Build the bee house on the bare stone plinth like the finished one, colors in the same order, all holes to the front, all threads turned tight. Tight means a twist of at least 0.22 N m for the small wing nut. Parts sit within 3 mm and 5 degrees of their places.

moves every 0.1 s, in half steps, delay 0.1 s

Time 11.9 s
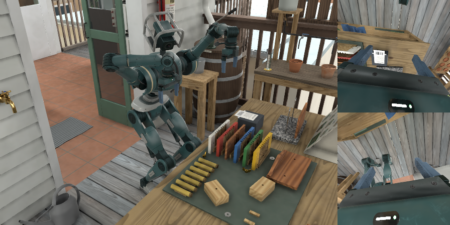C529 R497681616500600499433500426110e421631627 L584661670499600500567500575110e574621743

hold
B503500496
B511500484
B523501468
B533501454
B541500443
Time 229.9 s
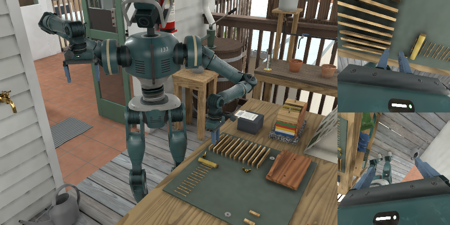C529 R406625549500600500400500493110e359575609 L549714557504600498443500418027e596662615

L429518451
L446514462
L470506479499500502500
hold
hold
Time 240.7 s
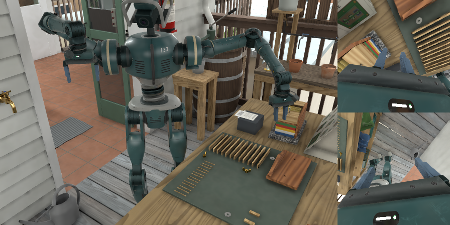C529 R406625549500600500400500493110e359576609 L634696577505600493402504481036e607609646

L478514428502536501500
L481514427504536502500
L481516427504536500500
L481516427503536499500
L480514429503536499500
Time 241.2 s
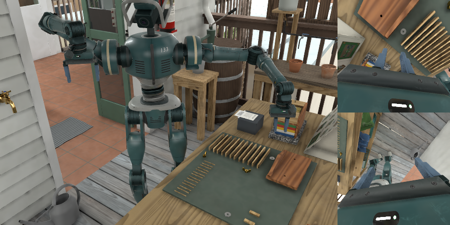C529 R406625549500600500400500493110e359576609 L628700557502600495401503516036e610628633

L480514429504536500500
L480514429504536500500e479544422
L482516430504536502500
L483514432502534501500
L484512446503528499500
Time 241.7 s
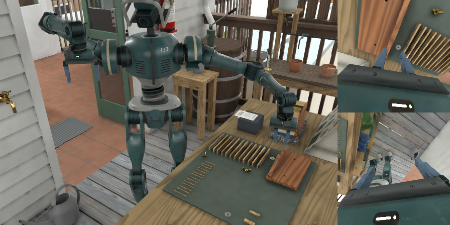C529 R406625549500600499400500493110e359576609 L623704538500600499412501548036e604642613

L488508460503520499500
L494504478500512500500
hold
hold
hold
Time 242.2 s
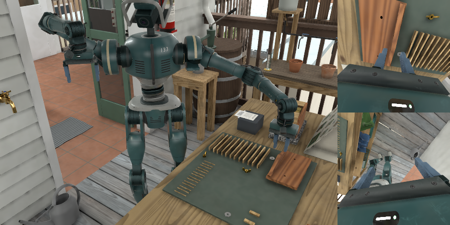C529 R406625549500600500400500493110e359576609 L621706531500600500419500559036e600645603

L500520500502498501500
L501538498
L501546498502498501500
L503540499
L500538500
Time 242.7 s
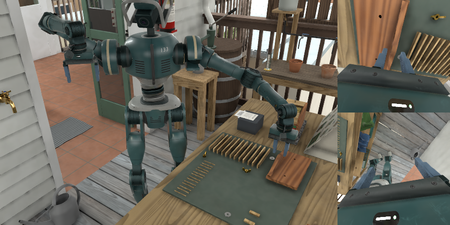C529 R406625549500600500400500493110e359576609 L621713531500600501418499558036e598648601

L500538500
L500536500
L500532500
L500518500
hold
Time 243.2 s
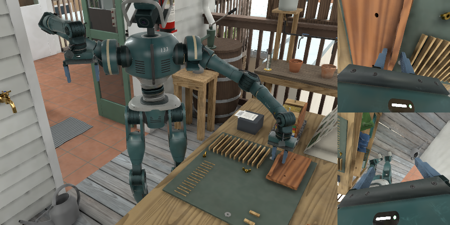C529 R406625549500600500400500493110e359576609 L621722531500600501418499558036e595651599

hold
L500500500500500500464
hold
hold
hold
hold
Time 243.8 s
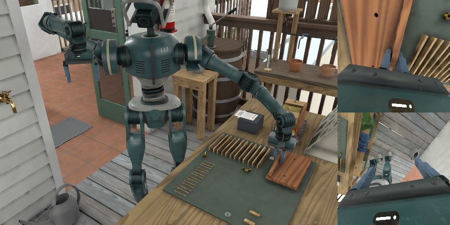C529 R406625549500600500400500493110e359576609 L621723531500600501418499558014e595651599

hold
L500500500
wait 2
L500478500
L501452503
L505428513
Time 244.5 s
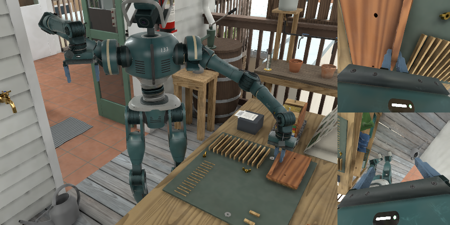C529 R406625549500600500400500493110e359576609 L621720531500600501418499558014e596651599

L510418532
L517418553
L519426569500498500500
L522434577
L523436579500498500500
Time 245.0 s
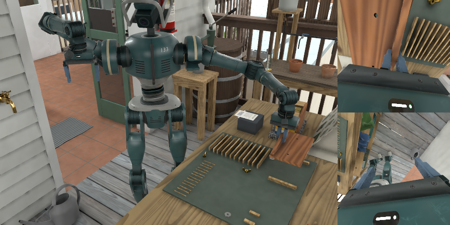C529 R406625549500600500400500493110e359576609 L625699543500600501418500557014e604641613

L524438582
L526442583500498500500
L527446585
L528450588500498500500
L527454591
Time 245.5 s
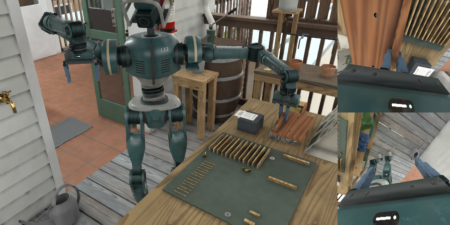C529 R406625549500600500400500493110e359576609 L632684565500600501417500556014e610625634

L529458592500498500500
L530466593500496500500
L530474593
L531480597e473456560
L533486598500498500500e472466557
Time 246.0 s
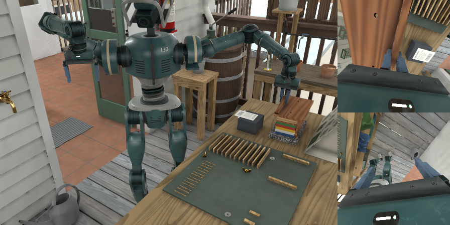C529 R406625549500600500400500493110e359576609 L640675590500600500416500554014e605605653

L533494598e474476552
L531502597503498499500
L530510593501496498500
L528516583
L520526556
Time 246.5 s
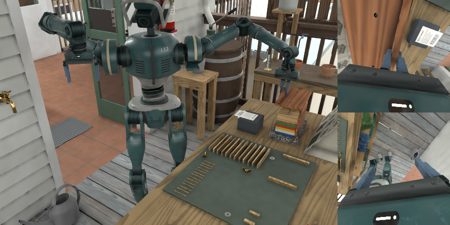C529 R406625549500600500400500493110e359575609 L648675616500600500415500552014e598598667

L511532531
L504522510
hold
hold
hold
hold
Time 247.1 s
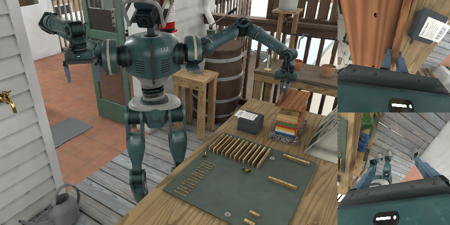C529 R406625549500600500400500493110e359576609 L650680622500600500415500552014e597599669

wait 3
L500500500
L502504501
L503508499
L503510499
L503510499
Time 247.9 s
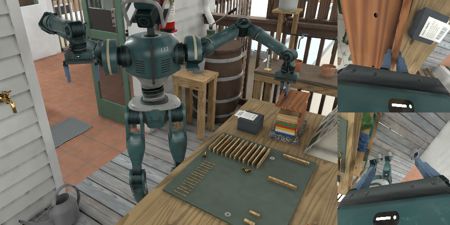C529 R406625549500600500400500493110e359575609 L651682622500600500415500552014e598600668

L502510501
L500510500
L500508500
L500508500
L500508500
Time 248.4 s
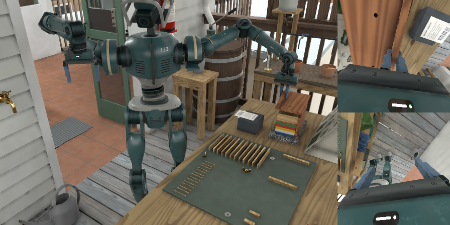C529 R406625549500600500400500493110e359575609 L651685622500600500415500552014e598601667

L500510500
L500510500
L500508500
L500508500
L499506497
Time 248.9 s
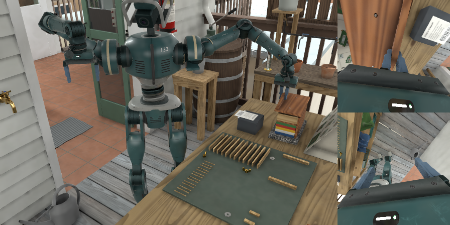C529 R406625549500600500400500493110e359575609 L651687622500600500415500552014e599601667

L499504497
L499500497
L501500498
L503500499
L501500503
hold
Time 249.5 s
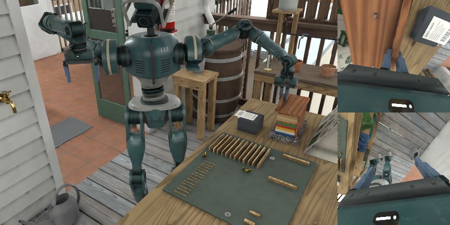C529 R406625549500600500400500493110e359575609 L651688622500600500415500552014e599602666

L497500503
L497500501
L498502499
L500506500
L500508500
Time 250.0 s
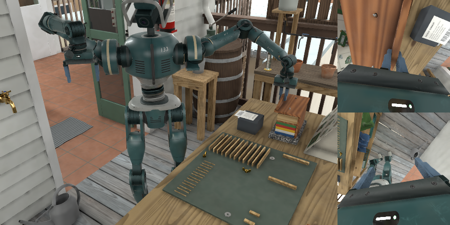C529 R406625549500600500400500493110e359575609 L651689622500600500415500552014e599602667

L500508500
L501506498
L501504498
hold
L500500500
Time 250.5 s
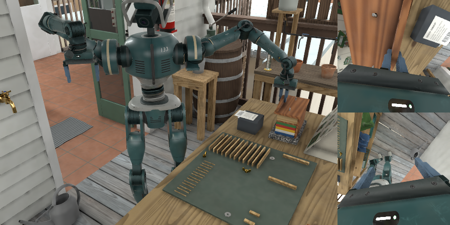C529 R406625549500600500400500493110e359575609 L651691622500600500415500552014e600602666

hold
hold
L500500500500500500520
hold
hold
hold
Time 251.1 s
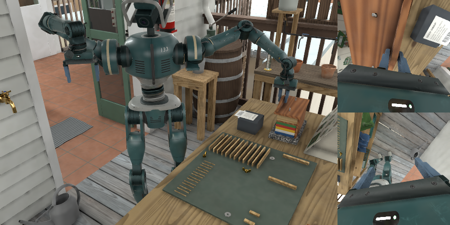C529 R406625549500600500400500493110e359575609 L651691622500600500415500552027e600603666

hold
hold
L500488500
L499462497
L492444484500494500500
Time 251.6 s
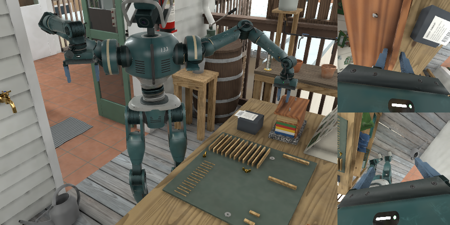C529 R406625549500600500400500493110e359575609 L651689622500600500415500552034e600602666

L482446456500484500500e497488497
L472466427502474501500e509498480
L465492412502468501500
L461514406500466500500
L461524408500464500500
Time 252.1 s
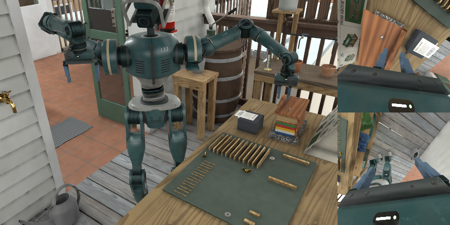C529 R406625549500600500400500493110e359575609 L644681606500600501406499534034e601600663

L461530408500464500500
L464538409500466500500
L465542414500468500500
L466546416498468499500
L467552419498468499500
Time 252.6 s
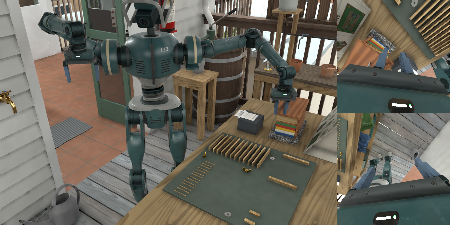C529 R406625549500600500400500493110e359575609 L634690582500600502400500503034e607610648

L467558419500468500500
L470560422500470500500
L469564424498470499500
L470564427498470499500
L471566429500472500500
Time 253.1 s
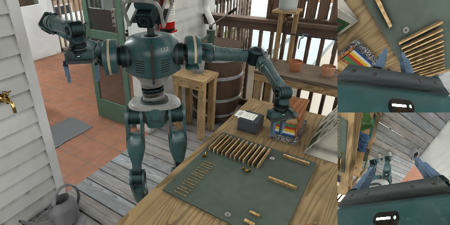C529 R406625549500600500400500493110e359575609 L625707561499600501403500474034e609629632

L475562440500476500500
L483550454500482500500e484538450
L488532471498490499500
L495514487498496499500
hold
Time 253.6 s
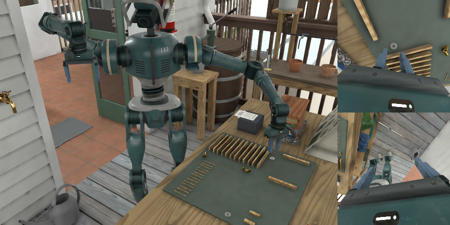C529 R406625549500600500400500493110e359576609 L620720548499600501409500458034e605643618

hold
L500522500
L502544501
L502550501
L503542499
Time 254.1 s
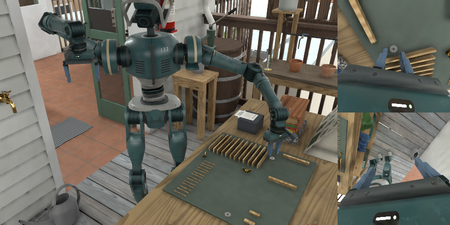C529 R406625549500600500400500493110e359576609 L620726548499600501409500458034e604645616

L498530499
L500518500
L500508500
hold
hold
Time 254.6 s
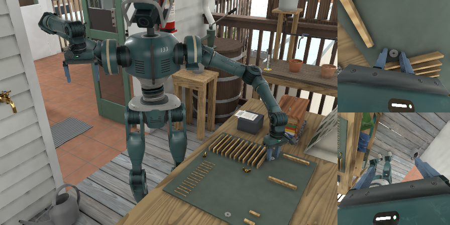C529 R406625549500600499400500493110e359576609 L620731548499600501409500458034e603648615

L500504500500500500485
hold
hold
hold
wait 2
L498482499
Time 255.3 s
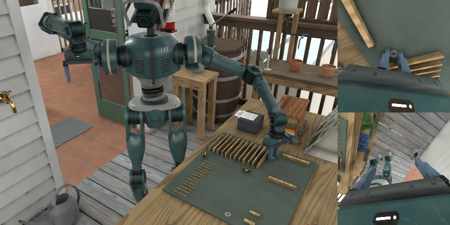C529 R406625549500600500400500493110e359576609 L621731548500600501409500458022e603648615

L499458502
L511436515500494500500
L519428532500490500500
L529430549500484500500
L536434563500480500500
